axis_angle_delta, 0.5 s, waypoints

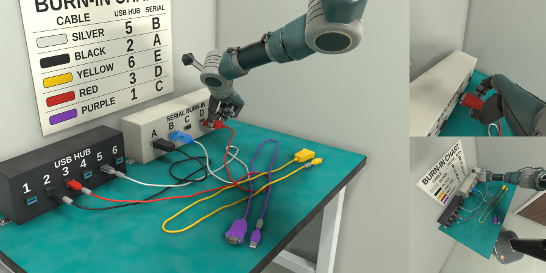R 173 -756 61, 25 -21 -95, -64 -77 0, 25, tips 14 25 124, 23 65 125, 6 63 125, -10 43 56, -22 42 50. Base. Camera 260 335 486, -5 -92 -40, -100 5 0

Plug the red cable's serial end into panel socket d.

position: 1.2 -0.8 0.1; rotation: -0.19 -0.19 -0.96 1.5; gripper: 1.0; thumb: 0.2 2.0 -0.5; index: -0.1 -0.9 -0.2; middle: 0.0 -1.0 -0.3; ring: 0.0 0.0 0.0; little: 0.0 0.0 0.0
base: 0.0 0.0 -0.1
